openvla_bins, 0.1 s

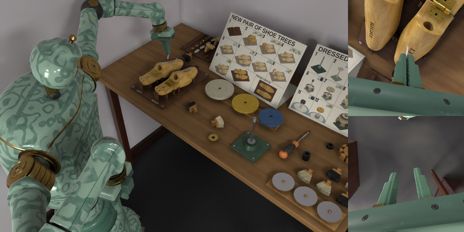R -148 240 995, 6 71 70, 34 -68 65, 30. L -30 -316 1724, 25 75 62, -85 -14 51, 2. Base. Camera 1982, -6 -71 -71

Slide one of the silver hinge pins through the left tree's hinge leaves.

128 128 128 128 128 128 69 119 131 127 112 113 114 0 128 128 128
